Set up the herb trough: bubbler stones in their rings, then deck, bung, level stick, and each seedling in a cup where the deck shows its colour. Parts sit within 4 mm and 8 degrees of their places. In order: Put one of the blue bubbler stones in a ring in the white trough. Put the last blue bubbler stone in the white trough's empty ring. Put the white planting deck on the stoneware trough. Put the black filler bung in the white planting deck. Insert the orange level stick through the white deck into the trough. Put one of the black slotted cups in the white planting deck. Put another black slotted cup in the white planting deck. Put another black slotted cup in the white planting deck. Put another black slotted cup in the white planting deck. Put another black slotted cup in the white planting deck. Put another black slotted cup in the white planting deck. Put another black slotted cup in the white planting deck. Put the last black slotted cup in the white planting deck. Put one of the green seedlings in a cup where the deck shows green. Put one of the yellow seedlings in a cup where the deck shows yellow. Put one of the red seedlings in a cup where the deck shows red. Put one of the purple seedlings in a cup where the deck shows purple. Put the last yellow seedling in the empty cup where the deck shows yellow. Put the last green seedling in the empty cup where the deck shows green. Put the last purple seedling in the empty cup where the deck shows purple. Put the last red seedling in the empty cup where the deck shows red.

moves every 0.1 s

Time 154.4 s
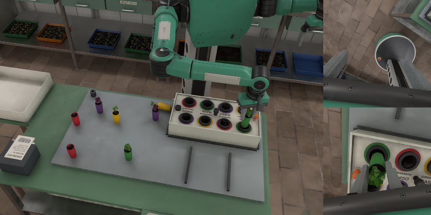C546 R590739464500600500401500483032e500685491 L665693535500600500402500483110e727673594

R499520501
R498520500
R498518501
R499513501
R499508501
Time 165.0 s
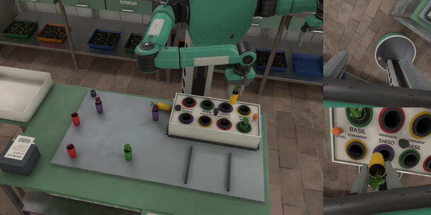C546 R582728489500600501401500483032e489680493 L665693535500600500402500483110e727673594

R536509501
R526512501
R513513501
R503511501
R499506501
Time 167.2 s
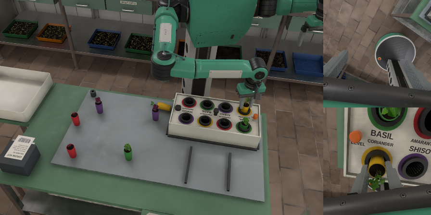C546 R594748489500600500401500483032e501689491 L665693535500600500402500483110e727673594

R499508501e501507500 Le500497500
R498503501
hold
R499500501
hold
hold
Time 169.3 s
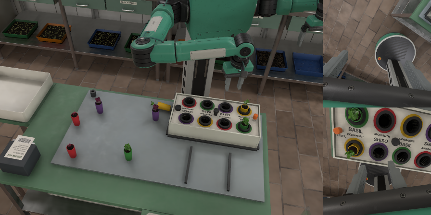C546 R575719488500600500401500483042e483675495 L665693535500600500402500483110e727672594

R445502500
R444506499500500500504
R444507499
R444507500
R444507500e454506529
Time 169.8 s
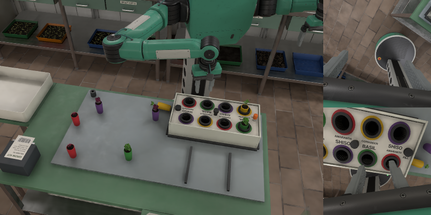C546 R542722487500600500401500483046e454680506 L665693535500600500402500483110e728672595

R445507500e455505532
R445507499e459504534
R446507499
R445506499
R445506499
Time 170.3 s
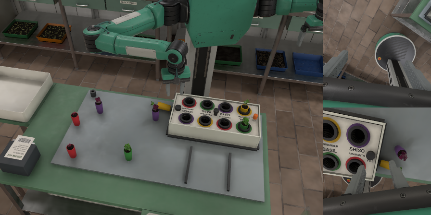C546 R511726486500600500401500483046e431683526 L664693535500600500402500483110e727672594

R445507500
R445507500
R445507499
R446507499500500500500
R446507499
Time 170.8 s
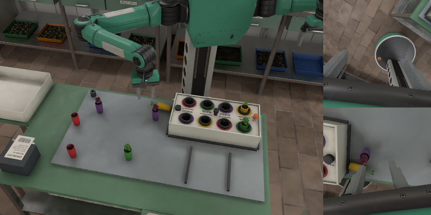C546 R480731485500600500401500483046e416685549 L664693535500600500402500483110e727672594

R447506499
R447506500
R446507499
R445507499
R447506499
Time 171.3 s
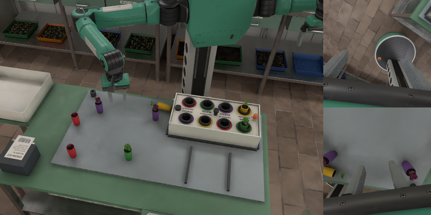C546 R453734485500600500401500483046e410685567 L664693535500600500402500483110e727672594

R446506499499500500500
R446507499
R446506499
R447507499
R448508499
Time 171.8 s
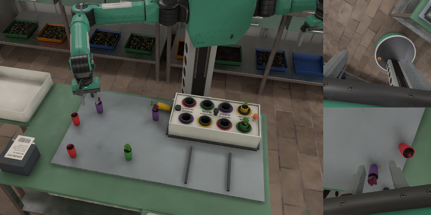C546 R419739484500600500401500483046e408685576 L664693535500600500402500483110e727672594

R451508499
R458508500
R468509500
R482510500
R493509500
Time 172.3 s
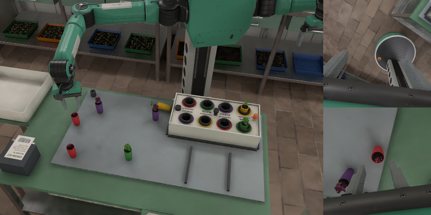C546 R401745483500600500401500483046e408684576 L664693535500600500402500483110e727672594

R498505501
hold
hold
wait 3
R503499501
hold
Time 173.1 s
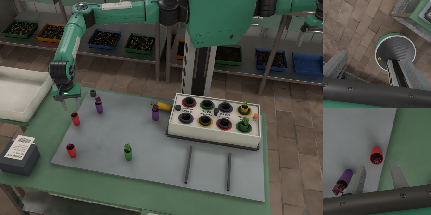C546 R401746483499600500401499483046e408684576 L664693535500600500402500483110e727672594

R502498501
hold
hold
R500500501
R500503501
R500509501
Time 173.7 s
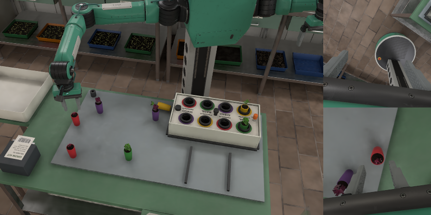C546 R401747483499600500401499483046e408684576 L664693535500600500402500483110e727672594

R500516501
R501519501
R501519501
R501516501
R501512501
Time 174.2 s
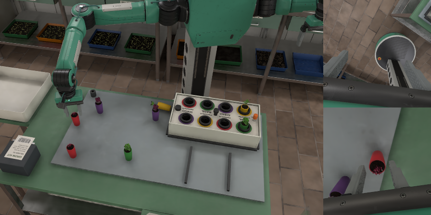C546 R401756483499600500401499483046e408685574 L664693535500600500402500483110e727672594

R500507501
R500503501
hold
hold
R500498501500500500484
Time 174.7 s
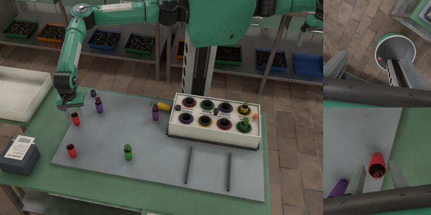C546 R401759483499600500402499483046e408685574 L664693535500600500402500483110e727672594

hold
hold
R501499501
hold
R501499501500500500497
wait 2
R505491501
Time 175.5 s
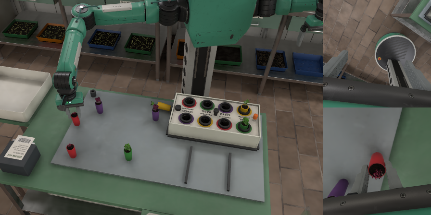C546 R401759483499600500401499483032e408685574 L664693535500600500402500483110e727672594

R511483501
R522479500
R535479498
R544480497
R549481497
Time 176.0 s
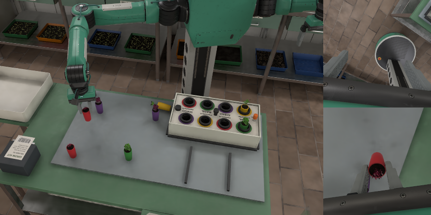C546 R419749481499600500401499483032e408685574 L664693535500600500402500483110e727672594

R550481497
R550482497
R551482497
R551482497
R550483497
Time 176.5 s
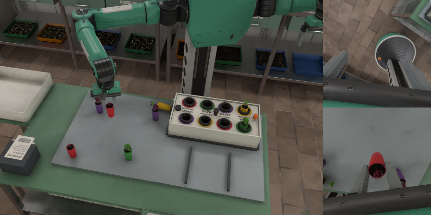C546 R447739479499600500401499483032e410686566 L664693535500600500402500483110e727672594

R552483497
R551484497e509502469
R550484497e512500467
R552485497500500500500e514500465
R552488497
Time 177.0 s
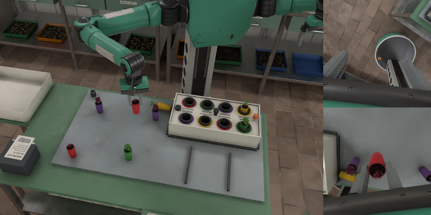C546 R475731477500600500401500483032e416687550 L664693535500600500402500483110e727672594

R552490497
R552491496
R552494496
R553496497500500500500
R553498497
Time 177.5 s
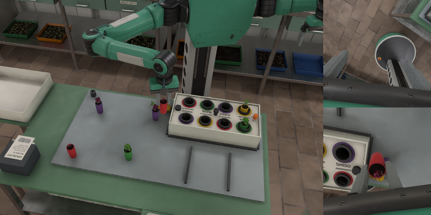C546 R505728474500600500401500483032e428689529 L664693535500600500402500483110e727672594

R552499496e533498463
R552501496
R552501497
R552502497
R552502496
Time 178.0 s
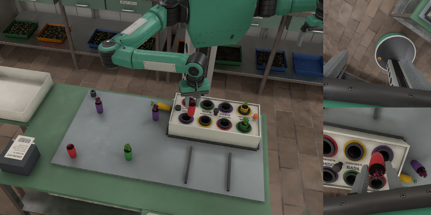C546 R535729472500600500401500483032e448689510 L664693535500600500402500483110e727673594

R552502496
R552502496
R549502497
R546503497
R539505497
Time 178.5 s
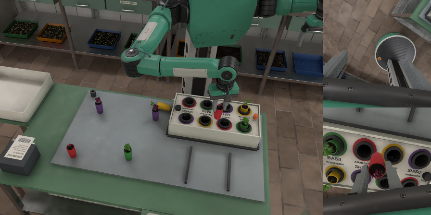C546 R562731469500600500401500483032e473690497 L665693535500600500402500483110e727673594

R529507498
R516508500
R506508501
R500505501
hold
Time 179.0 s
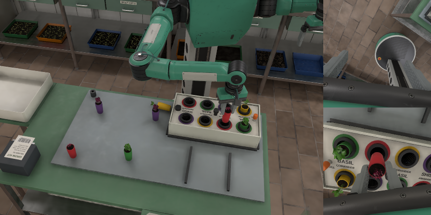C546 R569735469500600500401500483032e481692495 L665693535500600500402500483110e727673594

hold
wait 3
R497499500
hold
hold
hold
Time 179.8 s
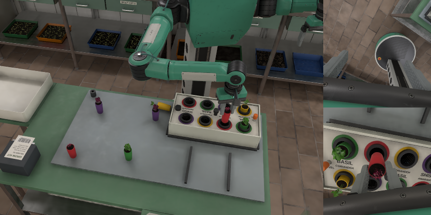C546 R569735469500600500401500483032e480692495 L665693535500600500402500483110e727673594

R499503500
R499508500
R499513500
R499517501
R499520501
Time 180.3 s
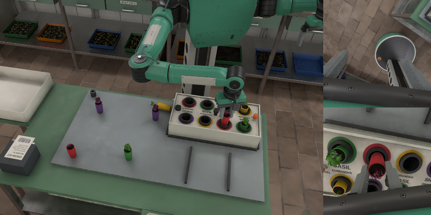C546 R569742468500600500401500483032e480695495 L665693535500600500402500483110e727673594

R499520501
R499517501
R499513500
R499508500
R499504501
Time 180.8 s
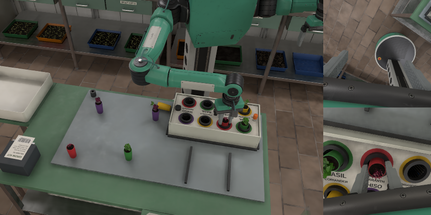C546 R569750468500600500401500483032e480699496 L665693535500600500402500483110e727673594

hold
hold
R499500501500500500510
hold
R499500501
hold
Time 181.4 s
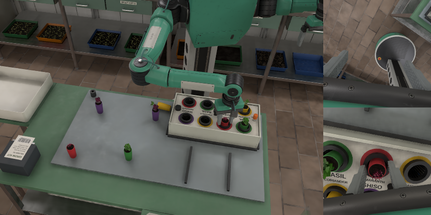C546 R569751468500600500401500483042e480699496 L665693535500600500402500483110e727673594

R499493501
R499484501
R498471502
R497459503
R492454503e497475499
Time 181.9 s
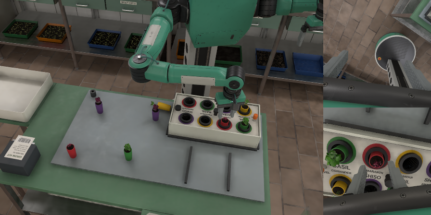C546 R568739468500600500401500483042e480694495 L665693535500600500402500483110e727673594

R485456505
R476463508
R467475511e472480510 Le500500499
R459488513500500500504e463483515
R452500515e457496520
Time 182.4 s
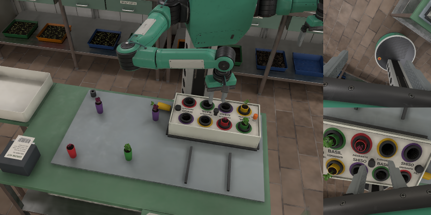C546 R554722473500600499401500483046e466683500 L665693535500600500402500483110e727672595

R449509517e455505524
R449515517e456509527
R450516516e457509530
R449517516e458507534
R449517516
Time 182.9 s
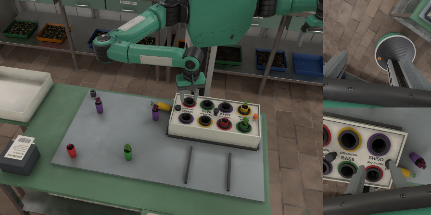C546 R526730481500600499401500483046e440686516 L665693535500600500402500483110e727672595

R450517517
R451517517
R453517515
R458518513
R466517511
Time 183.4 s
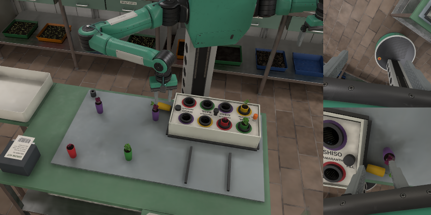C546 R500740489500600499401500483046e421689540 L664693535500600500402500483110e727672594

R477514509
R489512504
R496509502
hold
hold
